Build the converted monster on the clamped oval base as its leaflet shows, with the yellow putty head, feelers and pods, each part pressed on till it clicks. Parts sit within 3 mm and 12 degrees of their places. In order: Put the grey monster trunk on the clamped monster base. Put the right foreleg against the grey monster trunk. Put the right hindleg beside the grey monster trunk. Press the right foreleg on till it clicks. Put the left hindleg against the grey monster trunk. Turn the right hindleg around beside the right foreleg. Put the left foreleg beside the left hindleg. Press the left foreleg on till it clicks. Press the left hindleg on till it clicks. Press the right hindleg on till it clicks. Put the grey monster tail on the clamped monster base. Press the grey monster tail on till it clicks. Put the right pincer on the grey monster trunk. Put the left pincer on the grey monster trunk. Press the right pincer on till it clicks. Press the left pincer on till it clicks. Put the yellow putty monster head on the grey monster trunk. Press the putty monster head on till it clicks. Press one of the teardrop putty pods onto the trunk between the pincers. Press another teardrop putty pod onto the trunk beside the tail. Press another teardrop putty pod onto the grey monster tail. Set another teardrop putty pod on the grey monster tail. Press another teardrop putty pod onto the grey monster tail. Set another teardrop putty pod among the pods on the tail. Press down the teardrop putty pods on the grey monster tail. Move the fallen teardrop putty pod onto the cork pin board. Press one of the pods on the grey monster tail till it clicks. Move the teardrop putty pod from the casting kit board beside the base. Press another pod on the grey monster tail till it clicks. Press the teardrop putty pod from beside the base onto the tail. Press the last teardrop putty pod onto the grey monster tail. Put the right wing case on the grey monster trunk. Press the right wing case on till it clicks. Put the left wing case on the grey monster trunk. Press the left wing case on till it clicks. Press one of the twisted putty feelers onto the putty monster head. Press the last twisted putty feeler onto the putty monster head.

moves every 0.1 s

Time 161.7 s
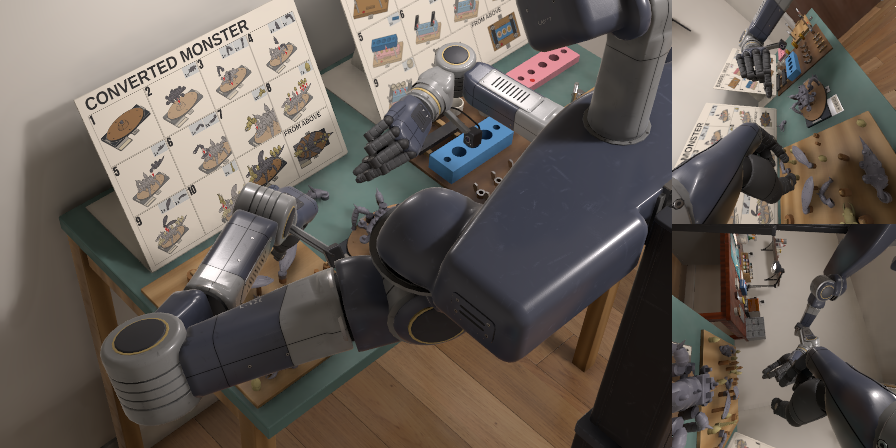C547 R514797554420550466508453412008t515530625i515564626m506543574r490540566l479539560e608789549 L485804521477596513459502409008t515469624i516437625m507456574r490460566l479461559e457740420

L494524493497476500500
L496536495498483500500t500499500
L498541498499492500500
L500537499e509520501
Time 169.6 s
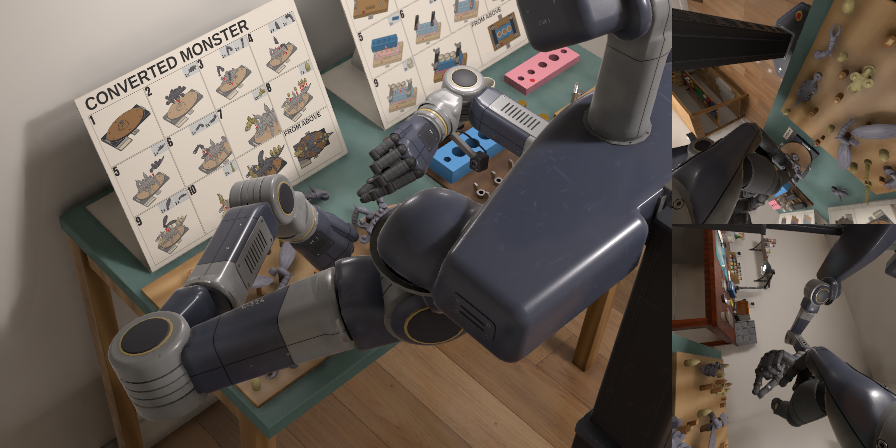C547 R515795539419546462509446416008t515530625i515564626m506543574r490540566l479539560e610795537 L499804527504555584433439543000t515460624i517449626m507456568r490458560l478460554e457746426

R486508490 L502504500
R491506494 L501501500i500503499
R496502498 L501500499500500500500
R500500499 L501499499t500496498
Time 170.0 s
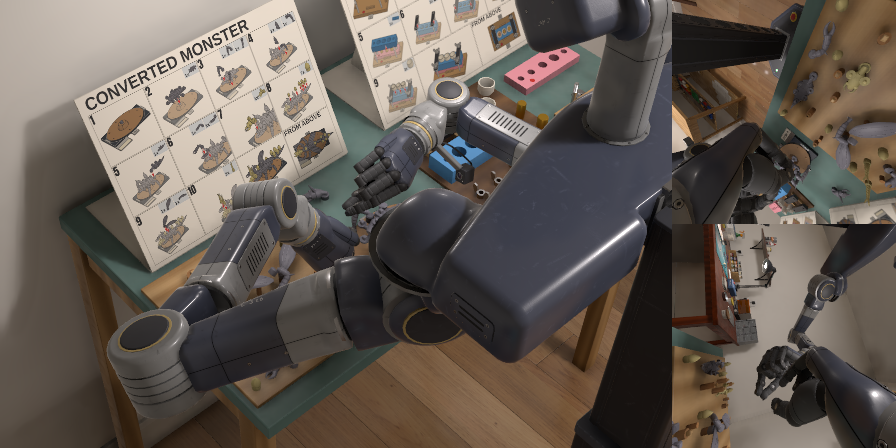C547 R510798536420546462509446416008t515530625i515564626m506543574r490540566l479539560e608795538 L499805527504554584434438543000t515460624i517449626m507456568r490458560l478460555e457746426

hold
hold
L500494500500498498500t500497499i500501500r500501501
L499489499499496494500t500506500i499492501m500500502r500500502l500500502
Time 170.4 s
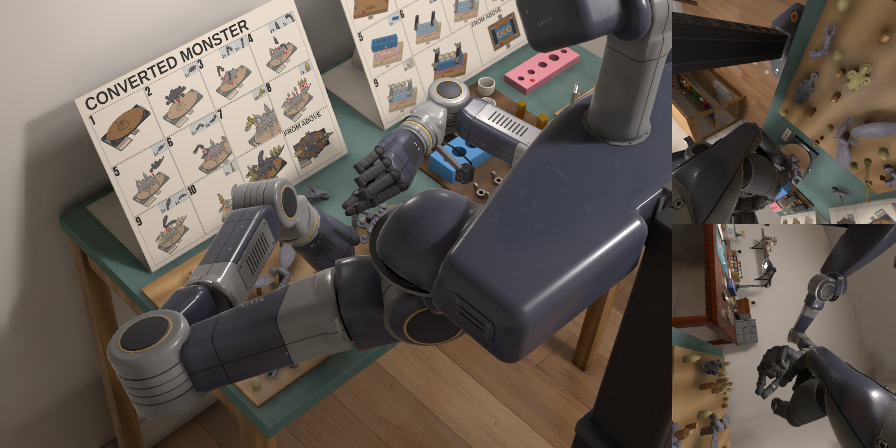C547 R510798536419546462509446416008t515530625i515564626m506543574r490540566l479539560e608795538 L499805527504554584434439543000t515461624i517449625m507456568r490458560l478460555e457746426

L498491499498492489500t500517501i498479502m500500505r500500502l500500503
L497497499497488484500t500521500i498475500m500500506r500500502
L496499499496485479500i499483499r500500502
L496499498496484477500r500500502l500500501e511519485
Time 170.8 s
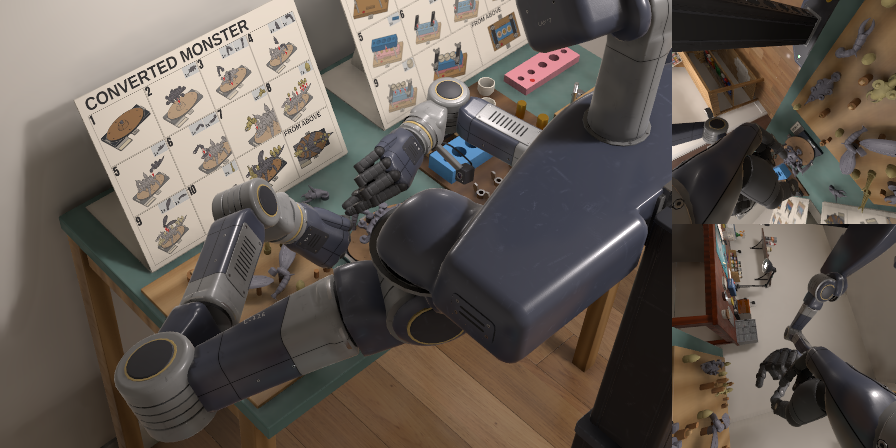C547 R510798536419546462509446416008t515530625i515564626m506543574r490540566l479539560e608795538 L497802527503557582415459532024t515479624i515426626m507456574r490459563l478460557e460752421

L496499498496483476500t500502500r500500502e512518485
L495499498495482476500
L495499498495482476500r500501501l501501501
L496499498496481477500i500501500r500501501
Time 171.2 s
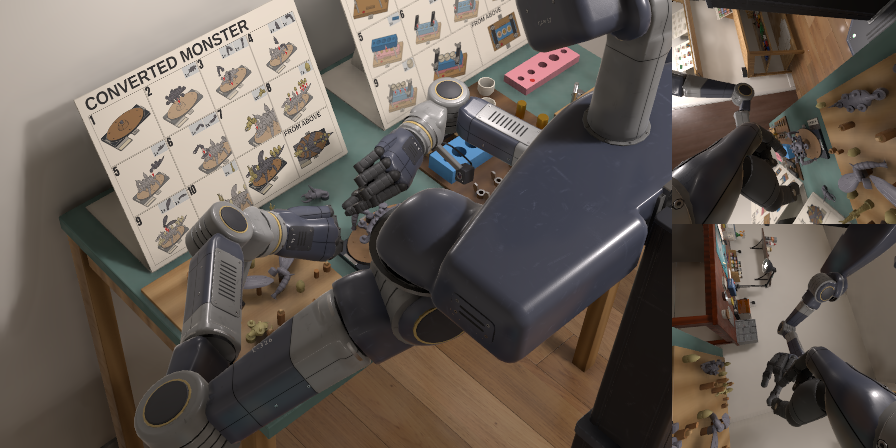C547 R510798536420546462509446416008t515530625i515564626m506543574r490540566l479539560e608795538 L495802526504562579401495509026t514482624i515425626m507456574r490459565l478460558e466760414

L496499499496481477500e516517486
L496500499496481477500l500500501e516514486
L495500498496480478500t501499500i500501500r500500501
L496499498495480478500
